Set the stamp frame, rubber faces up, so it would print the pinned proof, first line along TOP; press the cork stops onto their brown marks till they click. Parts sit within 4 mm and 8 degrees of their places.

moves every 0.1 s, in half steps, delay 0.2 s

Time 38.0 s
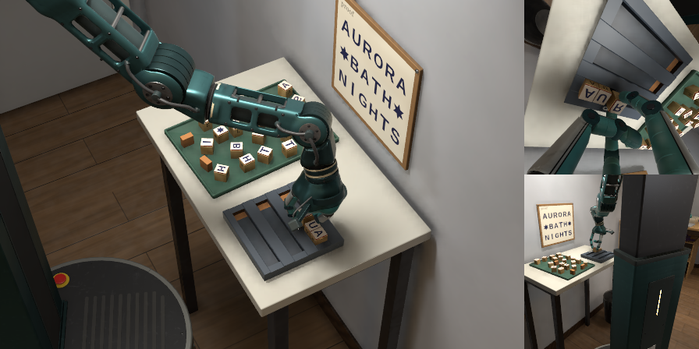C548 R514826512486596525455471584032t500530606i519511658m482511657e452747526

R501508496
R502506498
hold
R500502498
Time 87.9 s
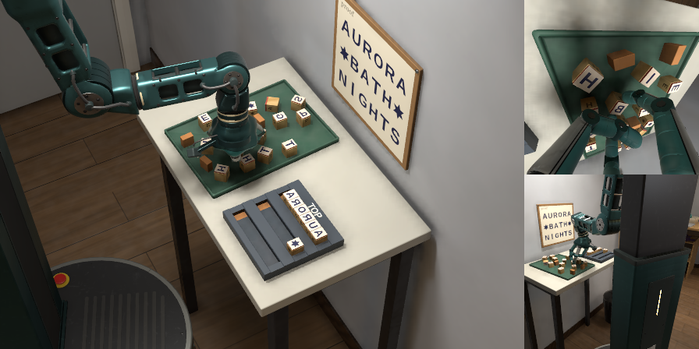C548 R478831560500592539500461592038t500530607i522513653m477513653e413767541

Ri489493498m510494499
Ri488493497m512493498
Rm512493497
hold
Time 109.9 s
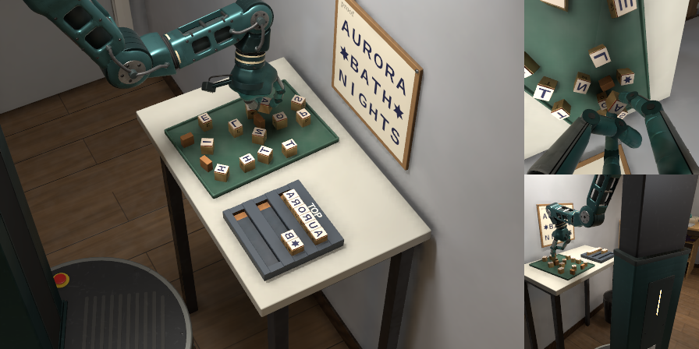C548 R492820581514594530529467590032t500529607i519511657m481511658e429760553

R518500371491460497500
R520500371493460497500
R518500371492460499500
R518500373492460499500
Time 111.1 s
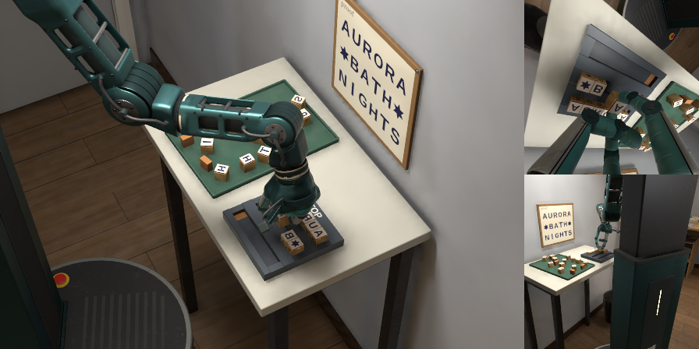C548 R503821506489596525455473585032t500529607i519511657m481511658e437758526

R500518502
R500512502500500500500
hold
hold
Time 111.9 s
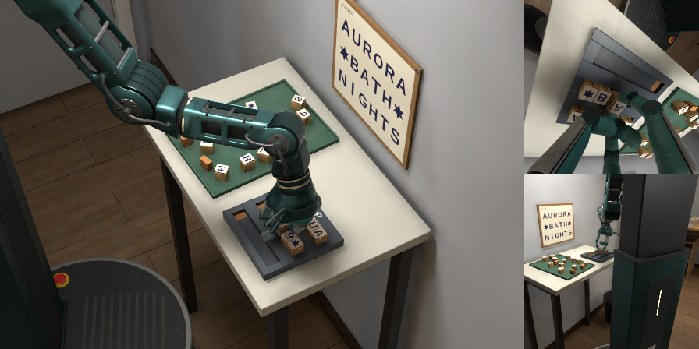C548 R503826506488596524454473585032t500529607i519511657m481511658e439757525

R502510498
R504510497
R501508496
R501506496
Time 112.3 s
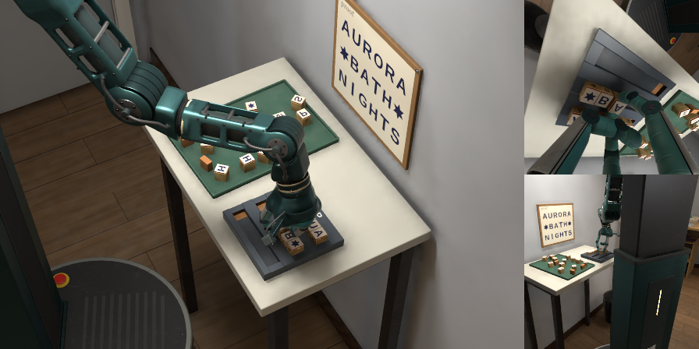C548 R503828505488596525453472584032t500530606i519511657m481511658e439756525

hold
R500502500
R500504500
hold
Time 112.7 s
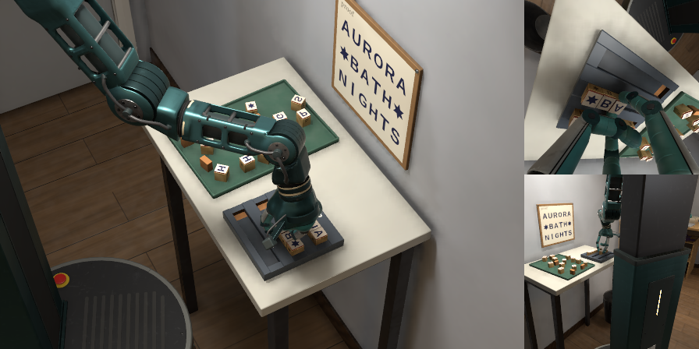C548 R503828505488596525453472584032t500529607i519511657m481511658e440756524

hold
hold
hold
Ri503502500m496503499
Ri504503500m492505499
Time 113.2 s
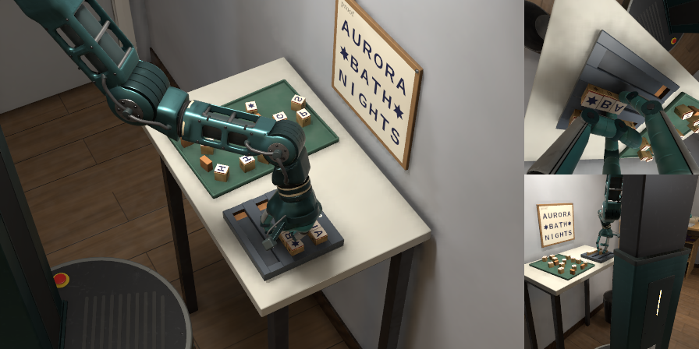C548 R503829505488596525453472584032t500530606i519511657m481511658e440756524

Ri506503499
Rm492505498
Ri501501498m495503498
Ri500500497m500500497
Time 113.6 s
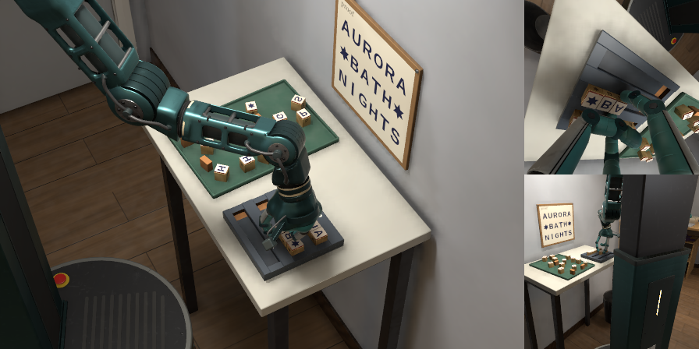C548 R503829505488596525453472584040t500530606i523513657m474515657e440756524

Rm504498497
Ri500500498
Rm503498499
Ri501500499
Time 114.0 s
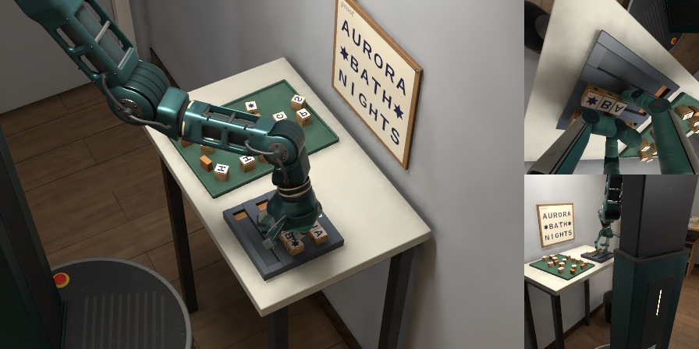C548 R503829505488596525453472584041t500529607i523513654m473516654e440756524

hold
hold
R500490500
R500482502
R498476511500506500500
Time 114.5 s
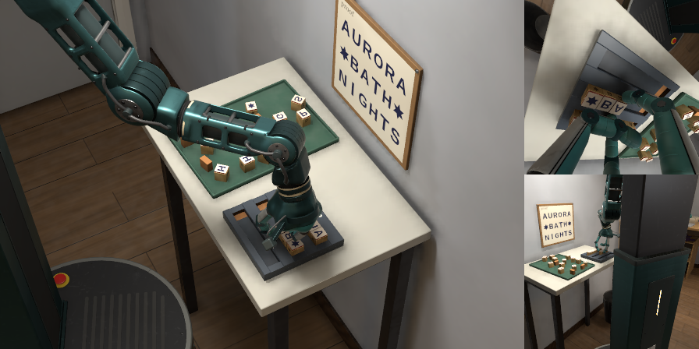C548 R503829505488596525453472584040t500530606i523514653m476514653e440756524

R494476523502512502500
R487484551505528503500
R482494580505544503500
R476502606507554503500
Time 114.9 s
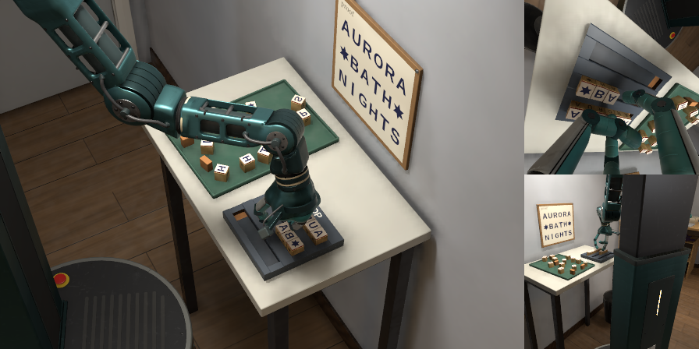C548 R502824508490596527459471587040t500530606i524514653m476514653e438757526

R472502619509560503500
R471502623509564503500
R470502621509562503500
R473504612510556500500
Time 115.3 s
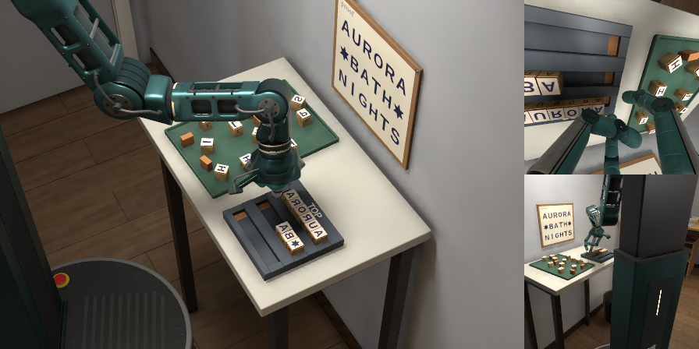C548 R496824535503594534504466594040t500529607i524514653m476514653e429762536

R478508597510550500500
R485510566506534501500
R492512534504518501500
R498508514
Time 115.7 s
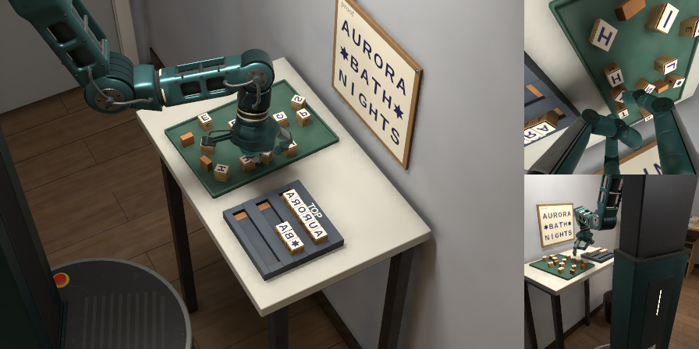C548 R492825554515593535535462586040t500530606i524514653m476514653e424764540

hold
hold
hold
R500508500
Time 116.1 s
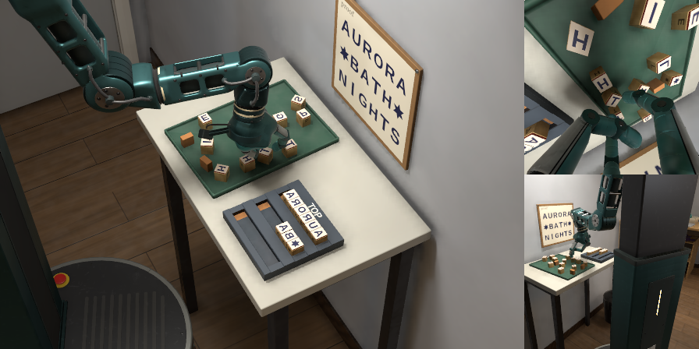C548 R491826557516592535539461583040t500529607i524514653m476514653e423764541

R500518500
R502520500
R500518500
R500514500
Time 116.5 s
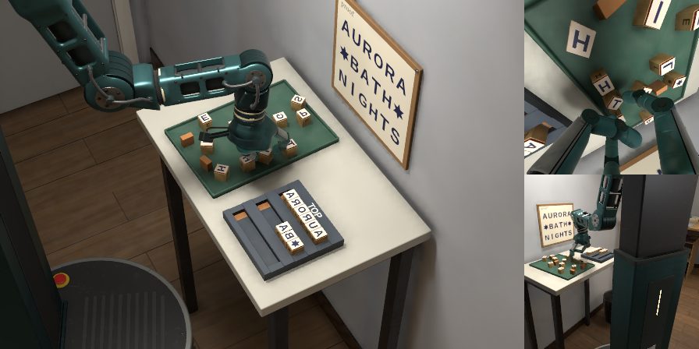C548 R491829557516592536539461583040t500530606i524514653m476514653e424764541

hold
R500502500
hold
hold
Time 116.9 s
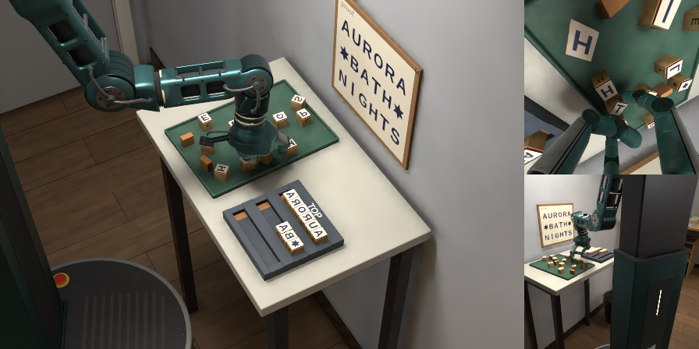C548 R491831557516592536539461583040t500530606i524514653m476514653e424764541

Ri492495501m508495501
hold
Ri491495500m509495500
Ri489494499m511494499
R500502500i489493498m511494498
Ri488493497m512493497
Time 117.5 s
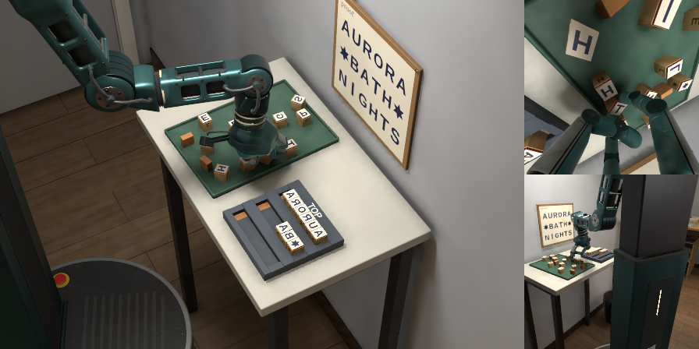C548 R491831557516592536539461583033t500529607i519511655m481511655e424764541

Ri487492495m513492495
R500504500500500500500
hold
hold
R500492500
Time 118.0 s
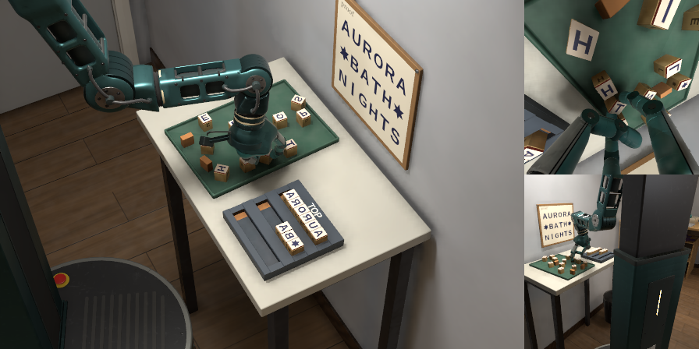C548 R492831557517592536539460583032t500530606i519511656m481511656e424764541

R500480500
R500466498499502496500
R499458494501508494500
R497462482503530491500
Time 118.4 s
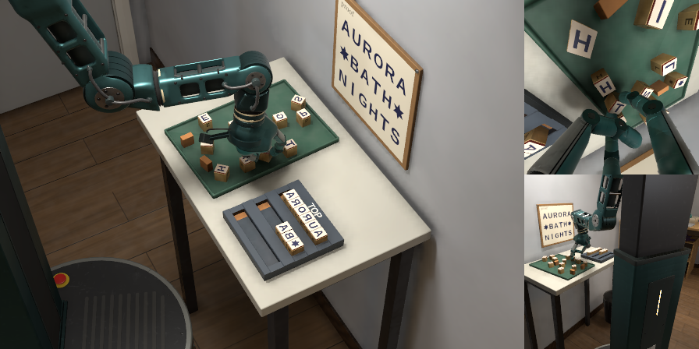C548 R492828557517592536539460583032t500530606i519511656m481511656e423764541

R496474466506552489500
R496490454508574486500
R499500445508588488500
R500502443509594494500
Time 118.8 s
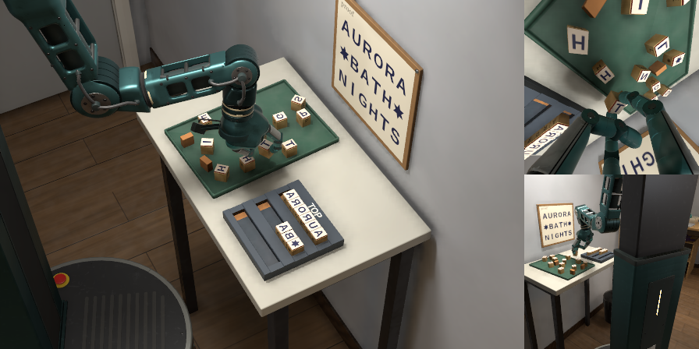C548 R492821550537588529562453563032t500529607i519511656m481511656e415766539

R503502445510596498500
R506502444510596500500
R508500444511596502500
R512498443511596502500
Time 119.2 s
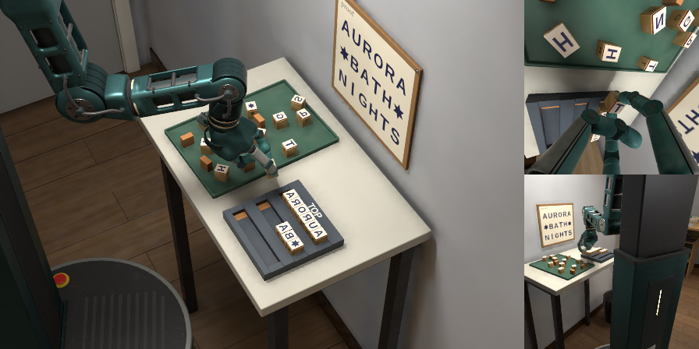C548 R492821537551586502586449505032t500530606i519511656m481511656e412767537

R514498443511596502500
R515498445511594506500
R517498446510590510500
R514498455508572513500
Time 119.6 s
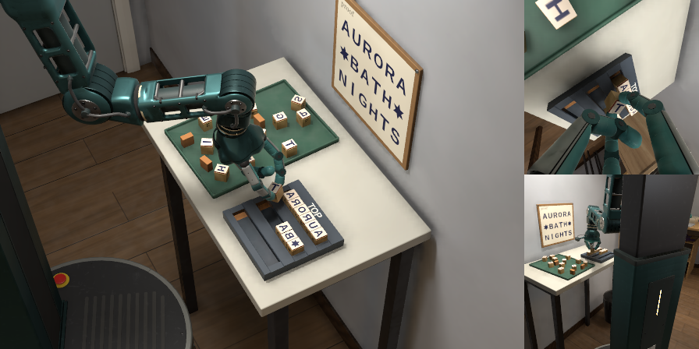C548 R495821526543588478572452450032t500529607i519511656m481511656e416766536

R511500468506550513500
R507508483504528511500
R503518493501510508500
R500520498
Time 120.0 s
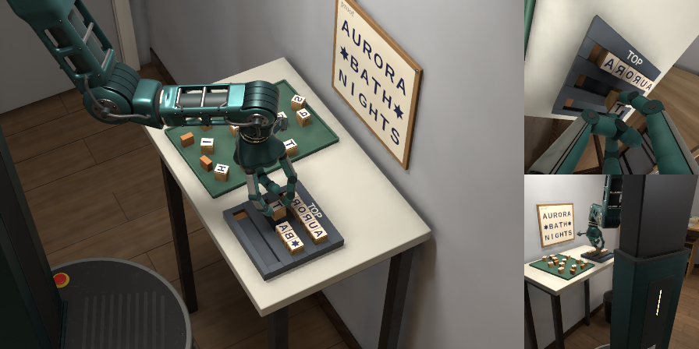C548 R497822517519593468543462418032t500530606i519511656m481511656e428762532

R498518500
R500512500
hold
R500500500
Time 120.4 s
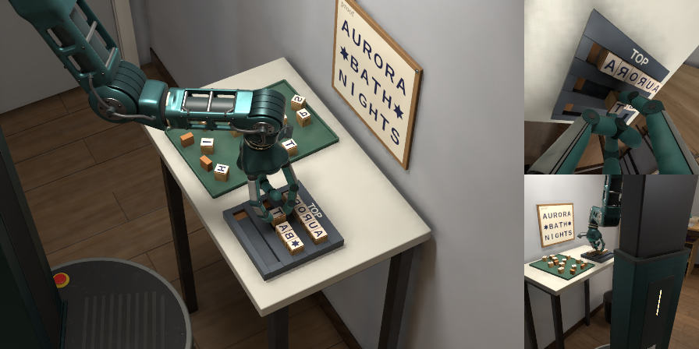C548 R497825516518593467543463418032t500529607i519511656m481511656e429762532

hold
hold
R500504500
R500508500498502500500
R502510498
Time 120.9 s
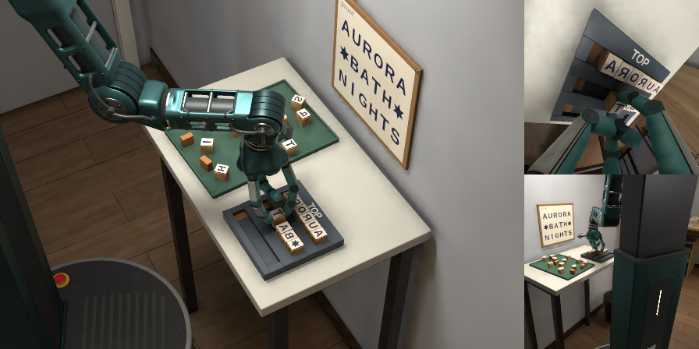C548 R497825516518593467544463418032t500529607i519511656m481511656e429762532

R502510498
R501510496
R501508496
R502506498
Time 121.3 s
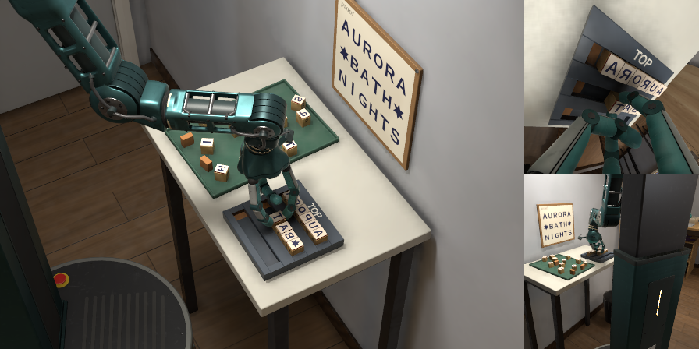C548 R497828516517593466543462418032t500530606i519511656m481511656e430762532

hold
R502502500
R502502500
hold
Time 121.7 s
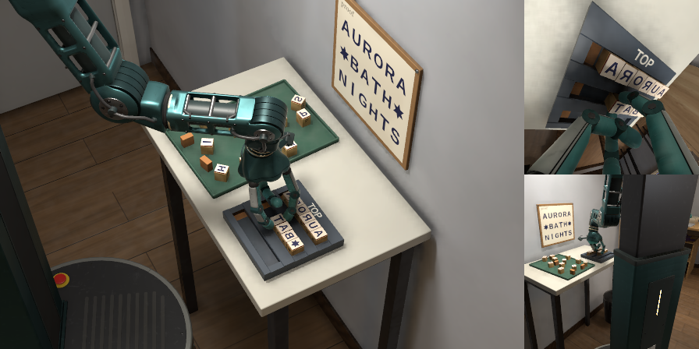C548 R497829516518593466543462418032t500529607i519511656m481511656e430761532

hold
Ri502501500m498501500
Ri504502500m496502500
Ri505503500m495503500
hold
Ri501501499m499501499
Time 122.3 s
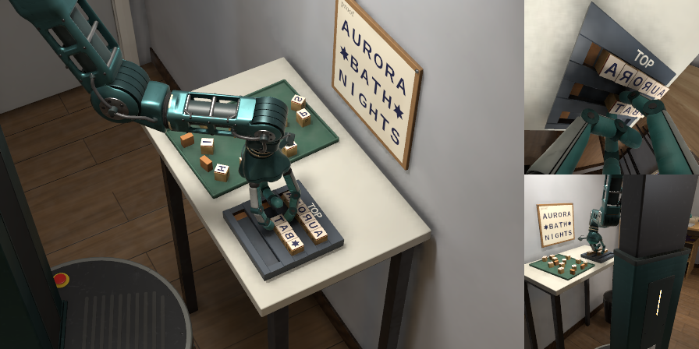C548 R498829516518593466543462418035t500530606i520512656m480512656e430761532

Ri500500498m500500498
Ri500500497m500500497
hold
hold
hold
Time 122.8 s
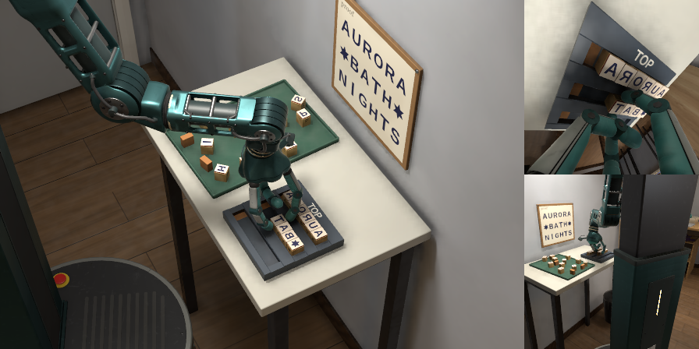C548 R498829515518593466543462418038t500530606i523513654m477513654e430761532

Ri501500499
Rm500500499
hold
R500490500
R498480502
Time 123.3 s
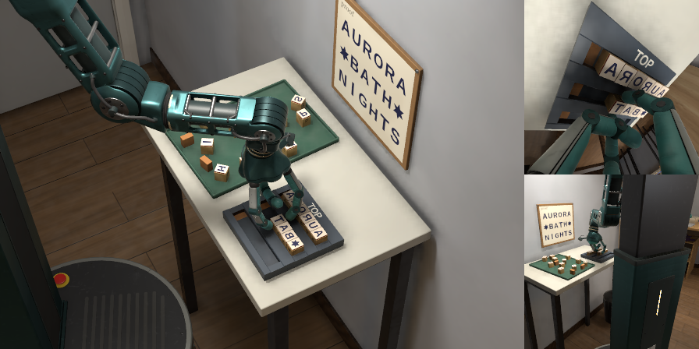C548 R498829515518593466543462418039t500530606i523513653m477513653e430761532

R494476513
R489478530500498500500
R476486561
R466494593498496500500
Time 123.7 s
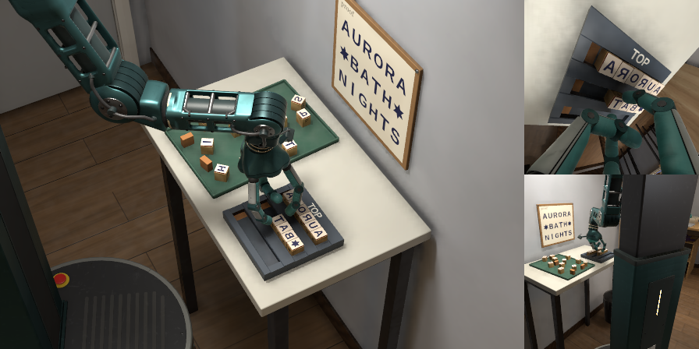C548 R497826517518593466543462418039t500530606i524514652m477513652e429762532

R459500613498494500500
R456500619
R457504615500496500500
R463506600502496500500
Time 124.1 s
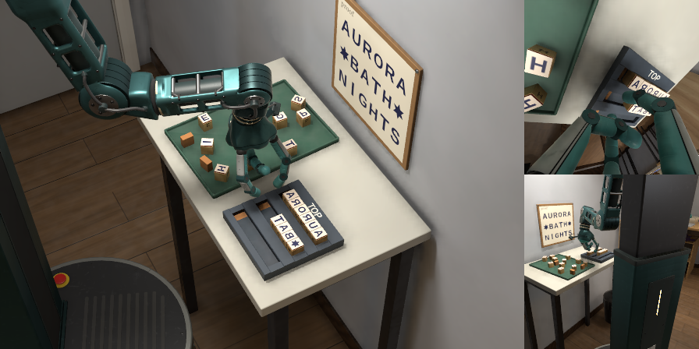C548 R491824535519592466545461420039t500530606i524514652m477513652e422765538

R475510567502496500500
R486512537
R495510515
hold
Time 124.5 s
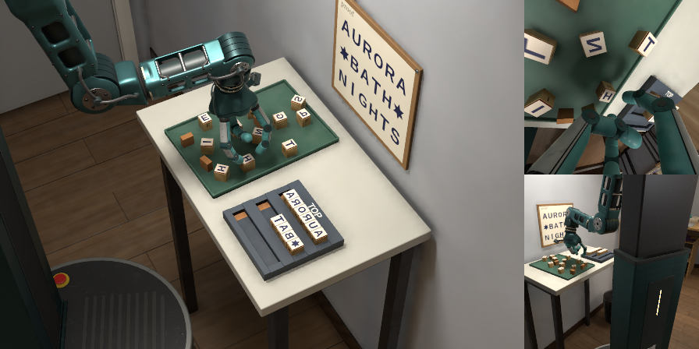C548 R483825555520592466547461421039t500529607i524514652m477513652e416766543

hold
hold
R500508498
R500516500
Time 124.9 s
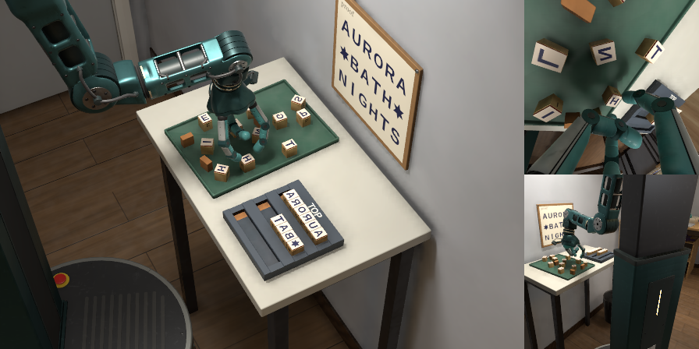C548 R482826557520592467548461421039t500530606i524514652m477513652e416766543

R500520500
R500518500500500498500
R502514500
R500510500500500500500
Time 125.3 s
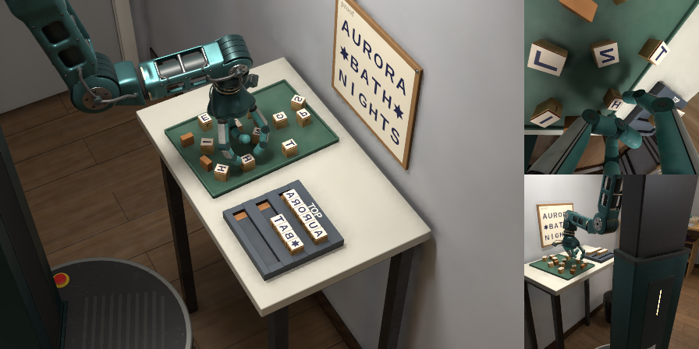C548 R482829557520592467548461421039t500529607i524514652m477513652e416766543

hold
hold
hold
Ri491495500m509495500
